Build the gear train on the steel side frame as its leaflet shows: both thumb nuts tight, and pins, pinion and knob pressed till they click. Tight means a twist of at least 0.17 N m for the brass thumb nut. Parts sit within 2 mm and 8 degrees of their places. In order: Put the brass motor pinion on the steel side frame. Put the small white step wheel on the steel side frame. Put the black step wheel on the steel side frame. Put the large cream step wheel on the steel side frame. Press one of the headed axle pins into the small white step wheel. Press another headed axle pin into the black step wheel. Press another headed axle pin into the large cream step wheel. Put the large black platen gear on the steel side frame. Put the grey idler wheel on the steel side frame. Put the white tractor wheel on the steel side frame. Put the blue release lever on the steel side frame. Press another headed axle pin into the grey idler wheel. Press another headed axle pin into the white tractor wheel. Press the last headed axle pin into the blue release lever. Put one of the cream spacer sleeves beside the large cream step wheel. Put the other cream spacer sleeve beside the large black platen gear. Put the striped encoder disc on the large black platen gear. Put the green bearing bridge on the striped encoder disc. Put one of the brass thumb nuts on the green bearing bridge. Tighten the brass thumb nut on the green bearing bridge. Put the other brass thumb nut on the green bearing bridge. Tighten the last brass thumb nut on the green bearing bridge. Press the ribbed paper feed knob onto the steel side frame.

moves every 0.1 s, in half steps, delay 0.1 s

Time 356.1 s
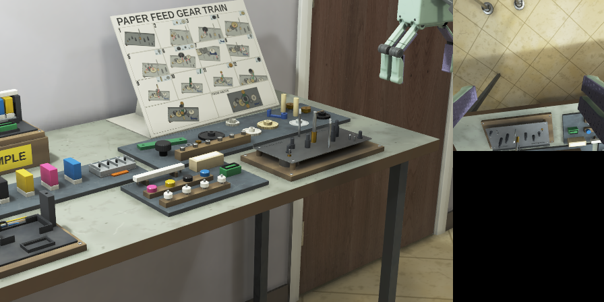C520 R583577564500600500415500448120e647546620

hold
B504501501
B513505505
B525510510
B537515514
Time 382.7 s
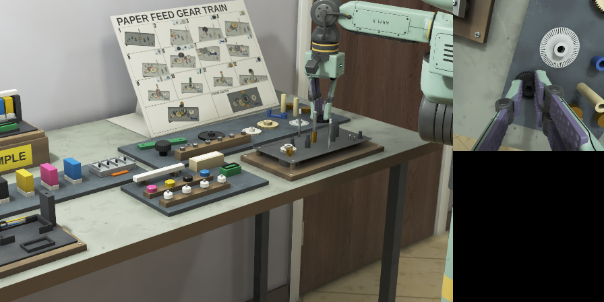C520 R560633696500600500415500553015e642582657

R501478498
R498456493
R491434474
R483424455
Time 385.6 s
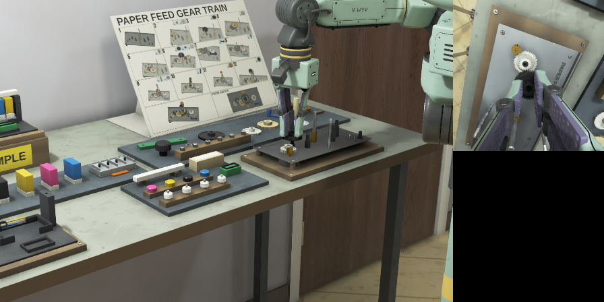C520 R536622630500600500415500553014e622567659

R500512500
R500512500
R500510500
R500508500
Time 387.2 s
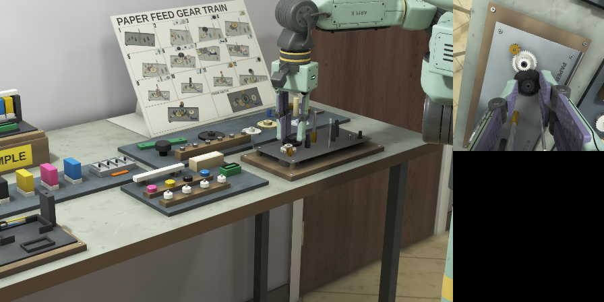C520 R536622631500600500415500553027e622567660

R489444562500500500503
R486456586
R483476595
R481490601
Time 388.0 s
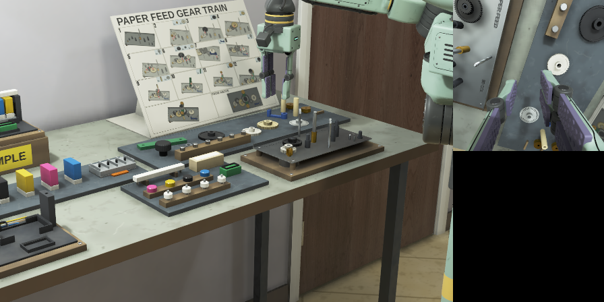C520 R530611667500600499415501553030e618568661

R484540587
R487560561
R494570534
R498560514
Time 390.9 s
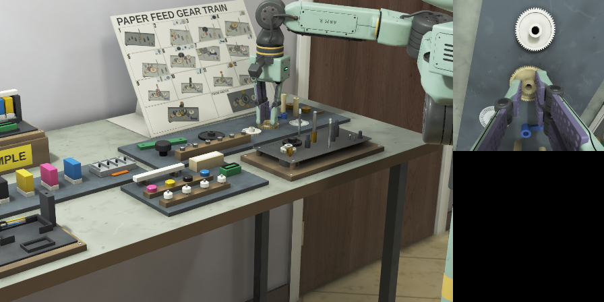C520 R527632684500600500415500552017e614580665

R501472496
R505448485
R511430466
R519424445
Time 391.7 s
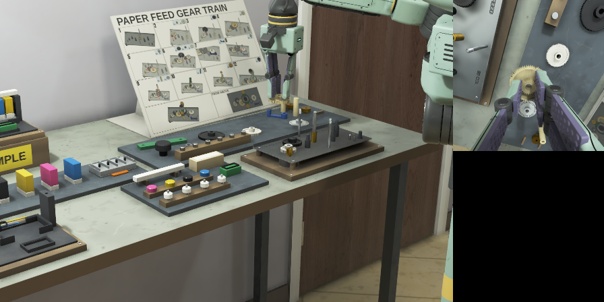C520 R533611666500600501415499552017e620569661

R532458411
R530460409
R530464409
R531488413
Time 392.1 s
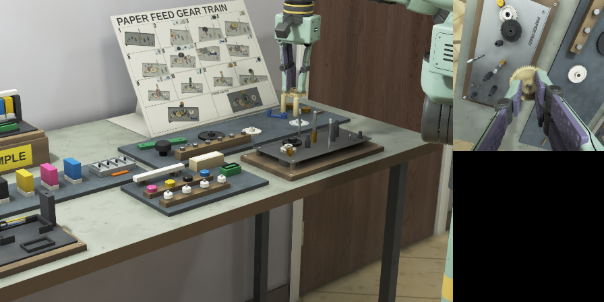C520 R539603649500600501415499552017e626563657

R526528424
R518560443e515510498
R509574469
R504570487
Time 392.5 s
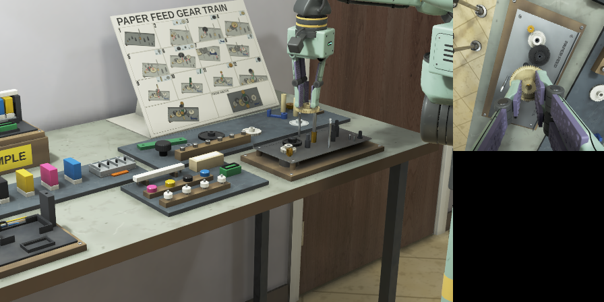C520 R544609632500600501415500552017e630562655

R501550496
R500528500
R500512500
hold
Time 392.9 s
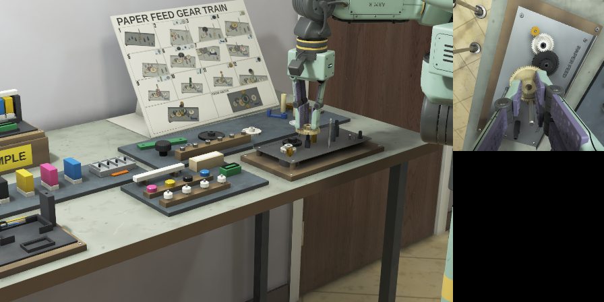C520 R545618631500600500415500552017e631566657

hold
R500502500
R501504503
R501506503
R500508500
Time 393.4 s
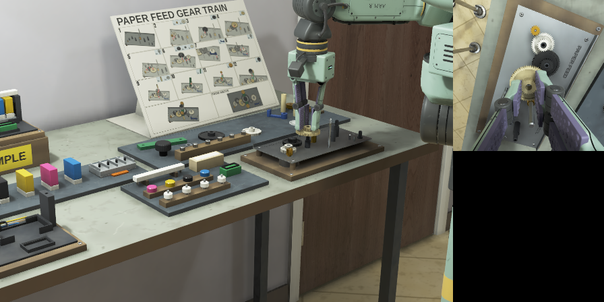C520 R545619632500600500415500552017e631566657

R500510500
R500510500
R500510500
R500512500
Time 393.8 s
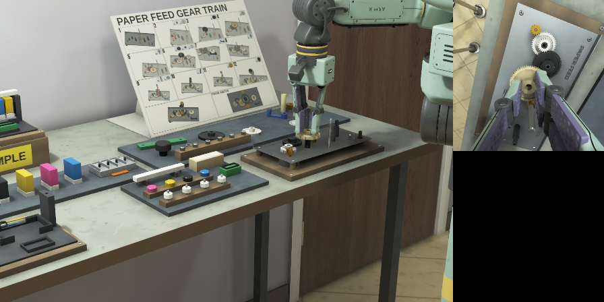C520 R545621632500600500415500552017e631567657

R500512500
R500508500
R500504500
hold
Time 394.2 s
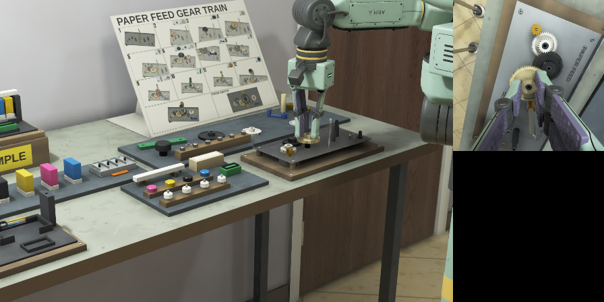C520 R545623632500600500415500552017e631568657

hold
R500502500500500500513
hold
hold
hold
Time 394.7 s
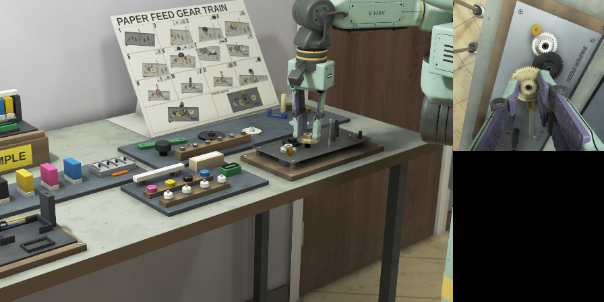C520 R545623632500600500415500552028e631568657

hold
hold
R497490501
R492474506
R474470517500500500492
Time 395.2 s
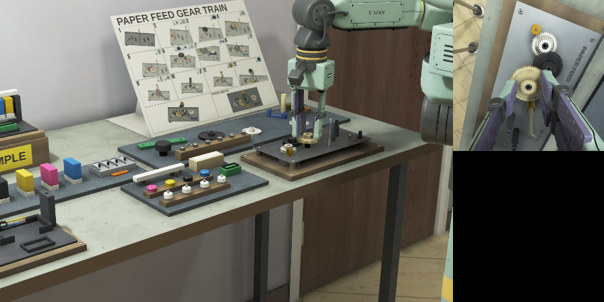C520 R545622632500600500415500552030e631568657

R448478534
R429492547
R421506553
R418514554
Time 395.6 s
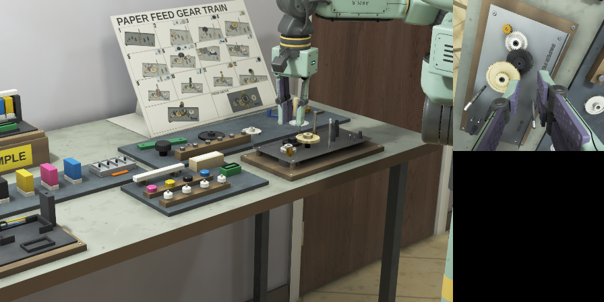C520 R535618638500600500415500552022e622566659

R418518554
R428516549
R439514540
R458514529
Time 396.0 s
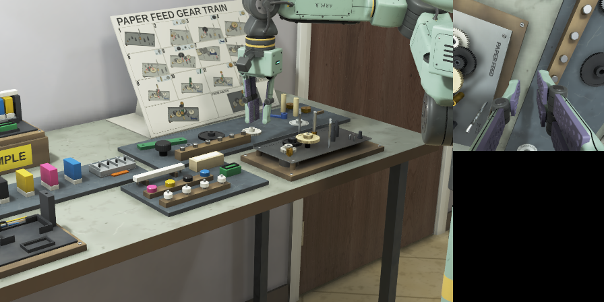C520 R518621650501600499415501552022e607568662

R476516518
R489514509
R495508503
hold
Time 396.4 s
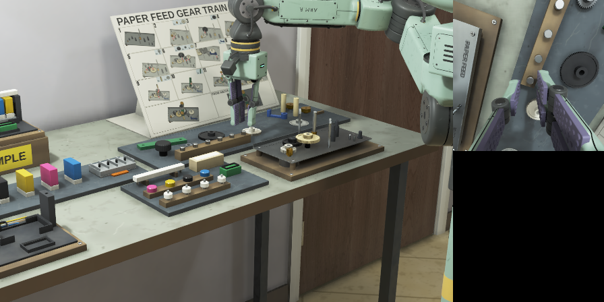C520 R511624654500600500415500552022e601570662

hold
R500512500
R498522499
R498526499
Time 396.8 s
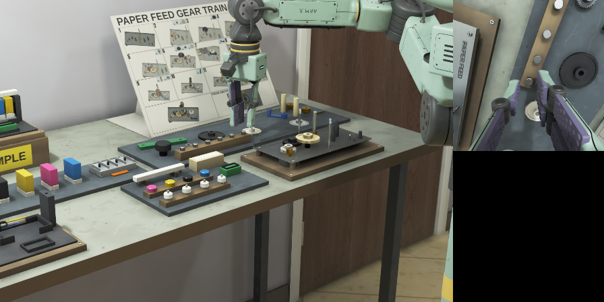C520 R511625654500600500415500552022e601571663

R501520498
R501512498
R500504500
hold
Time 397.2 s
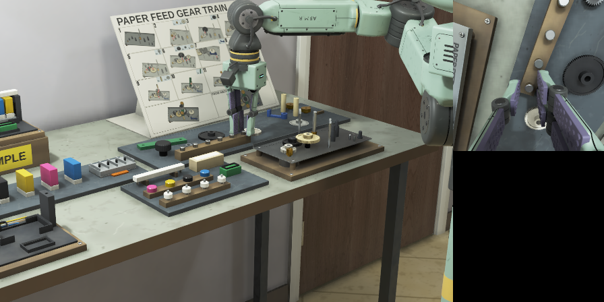C520 R511629654500600500415500552022e601573663

R500500500500502500478
hold
hold
hold
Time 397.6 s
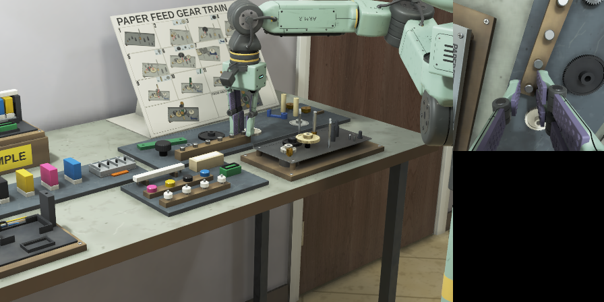C520 R511629654500600500415500553018e601573663

hold
hold
hold
hold
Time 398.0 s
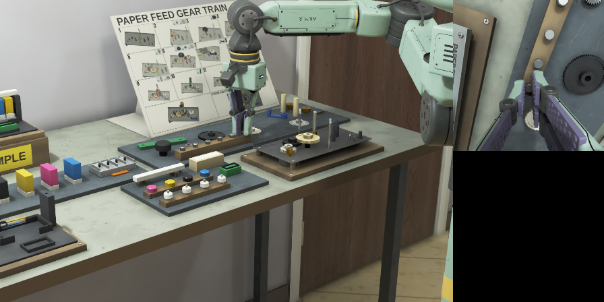C520 R511629654500600500415500553008e601573663

R500496500
R500480500
R500460500500498500500
R506436494500496500500
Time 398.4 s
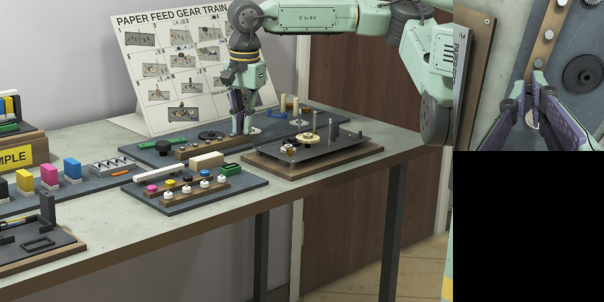C520 R511628654500600500415500553008e601572663

R514420483500492500500
R529428461500482500500
R544452440501472498500
R553486431501468498500
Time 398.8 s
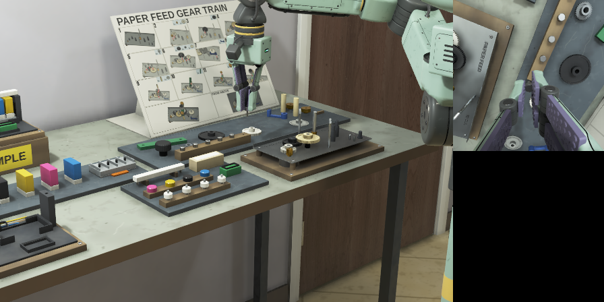C520 R514613650499600500411499546008e603565661

R557510425499466497500
R557524425496464499500
R553528431498466499500
R546526441498472499500
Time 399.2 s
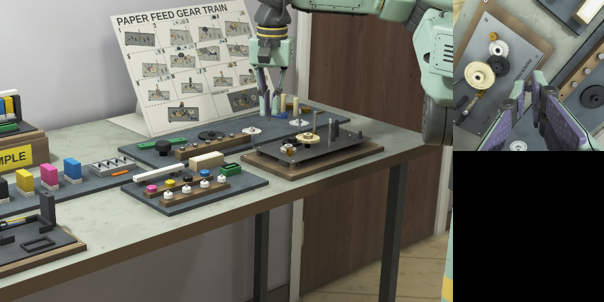C520 R524612636500600501403499526008e611566661

R536524452499478497500
R522522471498486499500
R511518485498494499500
R504512493
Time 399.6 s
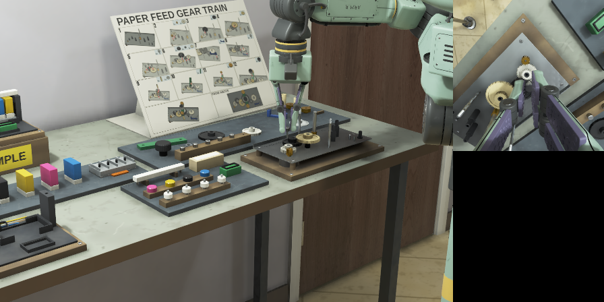C520 R533618624500600501400500506008e615569661

hold
R500500500
hold
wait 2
R500504500
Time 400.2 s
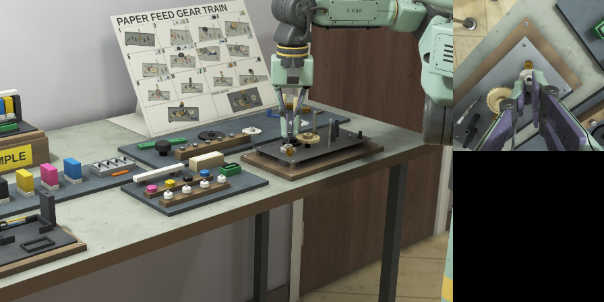C520 R534620623500600500400500506008e615570662

R500508500
R500508500
R500508500
R500508500
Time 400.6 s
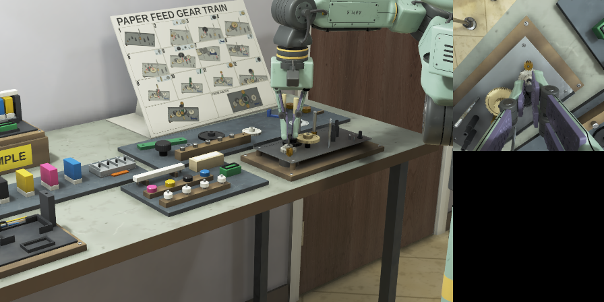C520 R534621623500600500400500506008e615571662

R500510500
hold
hold
hold
R500510500
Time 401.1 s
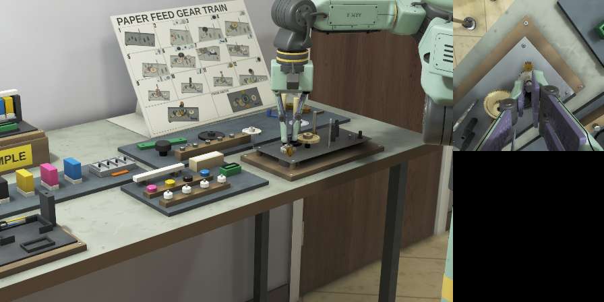C520 R534622623500600500400500506008e615571662

R500520500
R500524500
R500522500
R500520500
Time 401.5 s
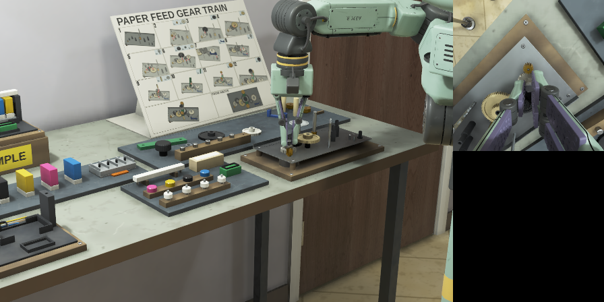C520 R534625623500600500400500506008e615572662

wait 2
R500506500
R500498500
hold
R501496498
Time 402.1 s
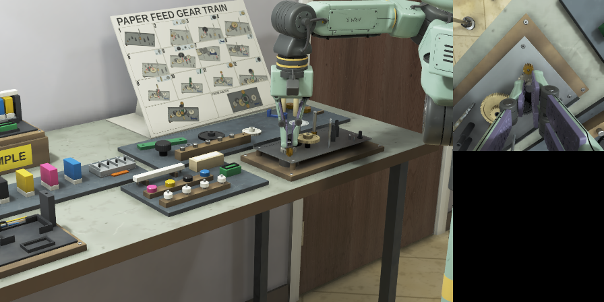C520 R534625623500600500400500506008e615573662

hold
hold
R500496500500500500514
hold
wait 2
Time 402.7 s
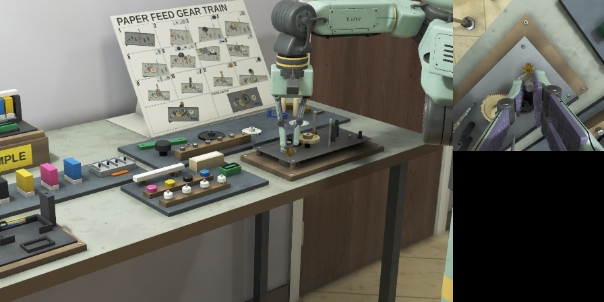C520 R534625623500600500400500506012e615572662

hold
hold
R497490501500502500500
R489472507500504500500e495478494
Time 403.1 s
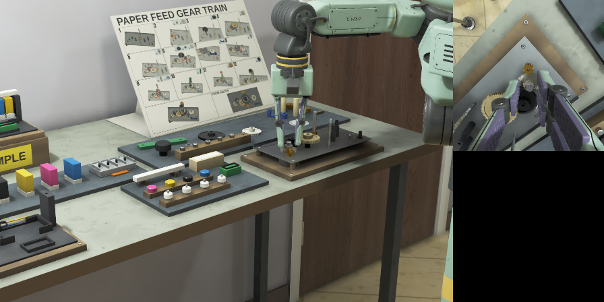C520 R534624623500600500400500506022e615572662

R475466521500514500500
R455478538500526500500
R440494553500534500500
R434504557500538500500
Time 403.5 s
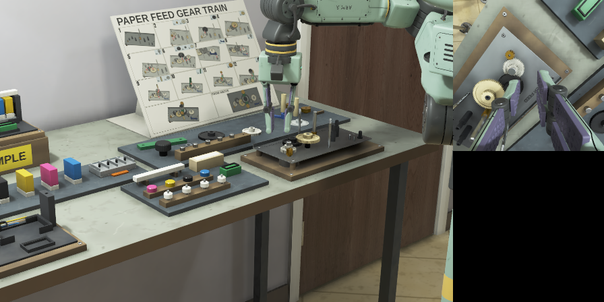C520 R527619629500600500402500520022e612568661

R432510558500540500500
R432512558502540501500
R437512554502536501500
R448510547502530501500
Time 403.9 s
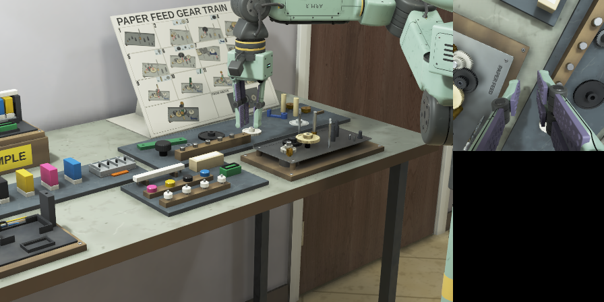C520 R512621642501600499412501547022e601567661

R460512536501524503500
R475516521501516503500
R488516511
R494508505502502501500
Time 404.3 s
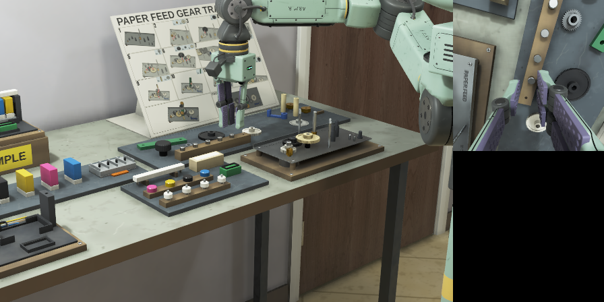C520 R505624648501600499420501560022e594568661

hold
hold
hold
hold
R502512501
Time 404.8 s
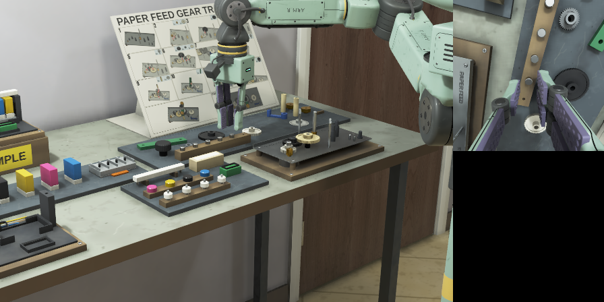C520 R504624649500600500420500560022e594568661

R503522499
R501526498
R500520500
R500512500
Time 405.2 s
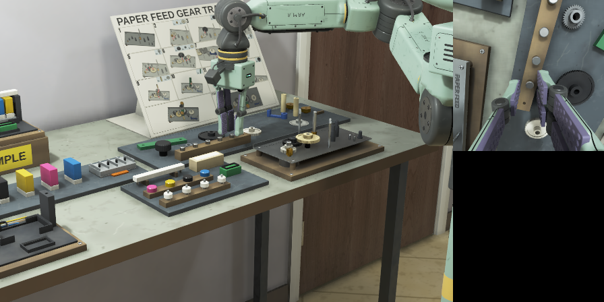C520 R505628649500600500420500560022e594570662

hold
hold
R500500500500500500478
hold
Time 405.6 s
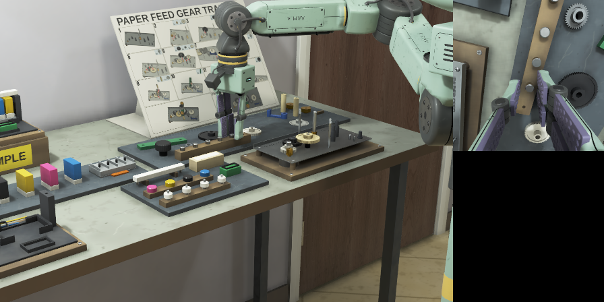C520 R505629649500600500420500560022e594570662

hold
hold
hold
hold
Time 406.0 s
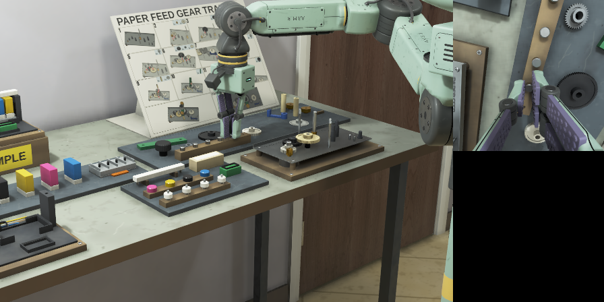C520 R505630649500600500420500560009e594570662

hold
hold
R500496500
R500480500
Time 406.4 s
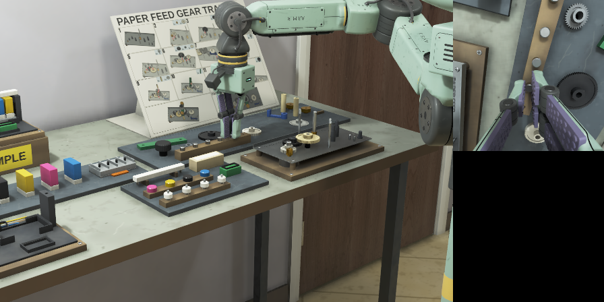C520 R505629649500600500420500560008e594570662

R500460500
R507436498500502500500
R518420491500504500500
R539424476500508500500
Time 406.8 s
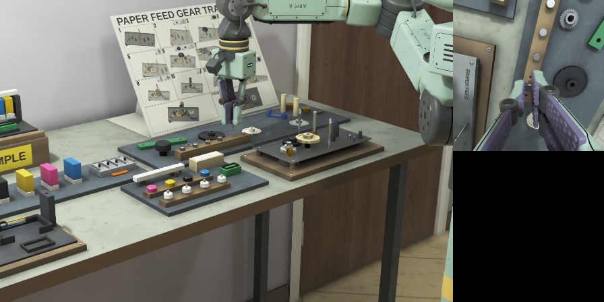C520 R506619648500600500421500561007e594567661

R562444463500510500500e546494500
R574476456500512500500e559512506
R581504454499514497500
R582518452497516497500
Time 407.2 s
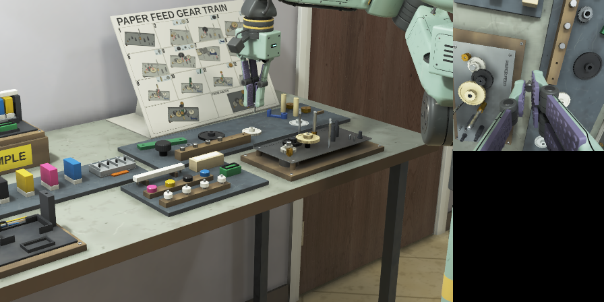C520 R519609640499600501426499567007e605563660

R577522455498514499500
R559524464498510499500
R542524473499508497500
R526524483499506497500
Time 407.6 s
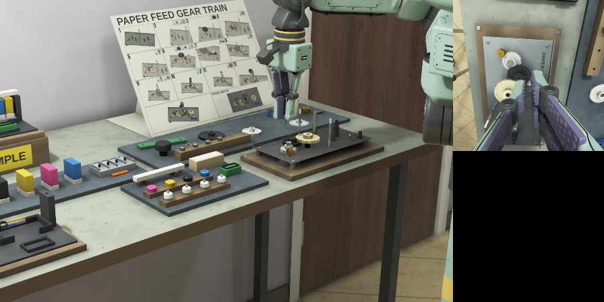C520 R534614632499600501432499574008e619564659

R513524491
R505514497
hold
hold
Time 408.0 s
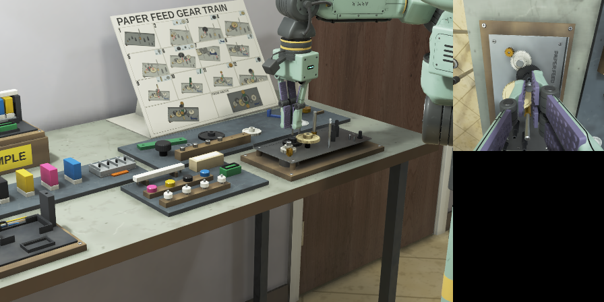C520 R536618630500600500434500575007e621565659

R500504500
R500508500
R500508500
R500508500
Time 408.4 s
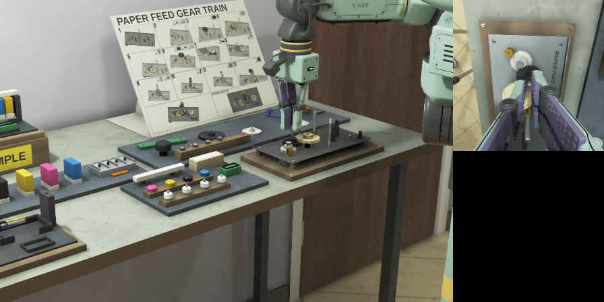C520 R537619630500600500434500575007e622566659

R500510500
R500510500
hold
hold
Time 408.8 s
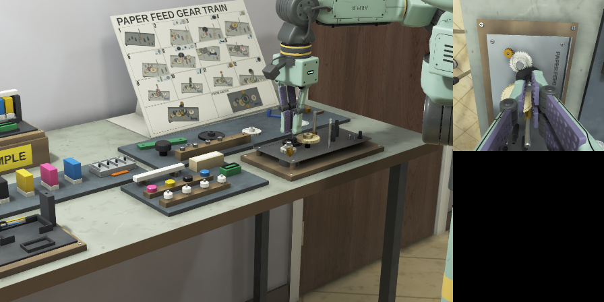C520 R537620630500600500434500575007e622566659

R500502500
hold
R500504500
R500510500
R500518500
R500524500
R500524500
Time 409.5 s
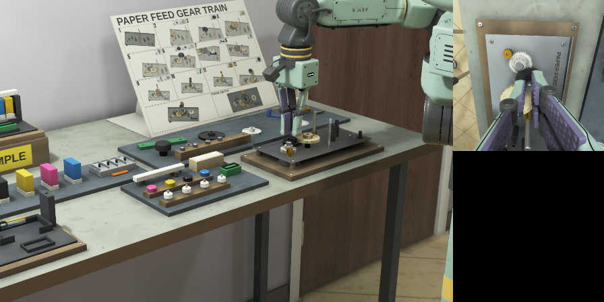C520 R537622630500600500434500575007e622567659

hold
R500514500
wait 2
R500506500
R500498500
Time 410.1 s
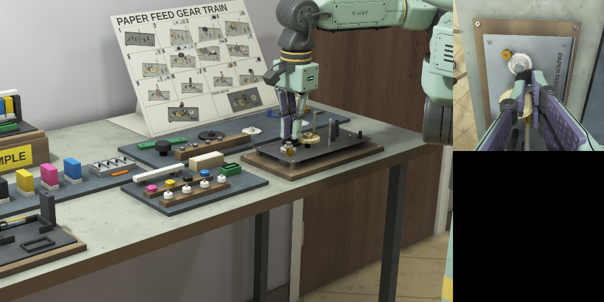C520 R537623630500600500434500575007e622568660

hold
R501496498
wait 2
R500496500500500500514
hold
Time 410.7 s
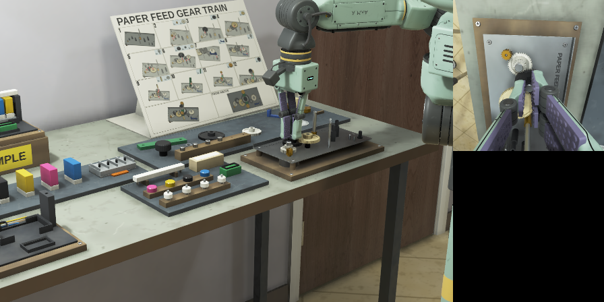C520 R537623630500600500434500575007e622567660

hold
hold
hold
hold
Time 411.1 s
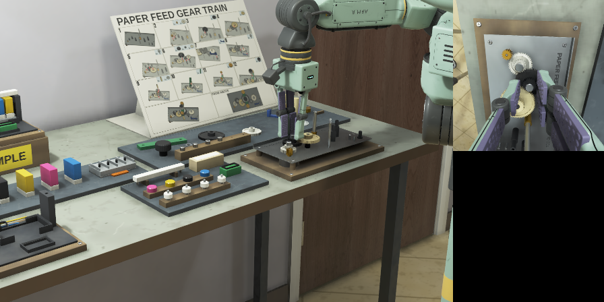C520 R536623630500600500434500575022e622567660

R497492501
R491476503
R470470510
R442478520500502500500
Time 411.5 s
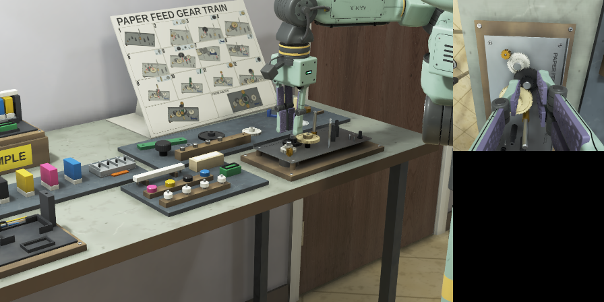C520 R535620630500600500434500575022e621566659

R418494527500504500500
R408508532500504500500
R406514534500504500500
R406516534499504502500
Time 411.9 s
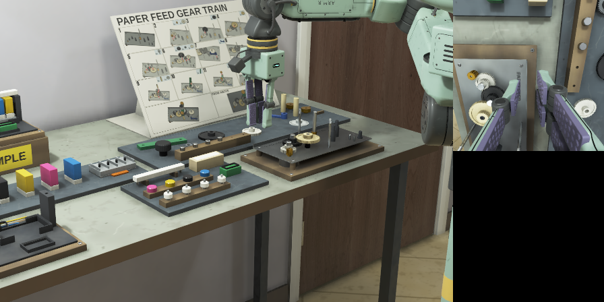C520 R517619636501600500436501577022e606565660

R418516529501504503500
R432516523
R450516518
R471516512
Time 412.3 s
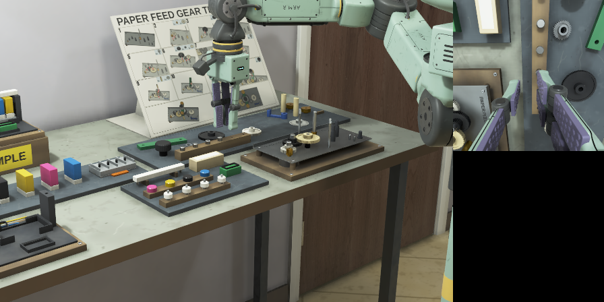C520 R501622642501600499437501578022e590567660

R486514504
hold
hold
hold
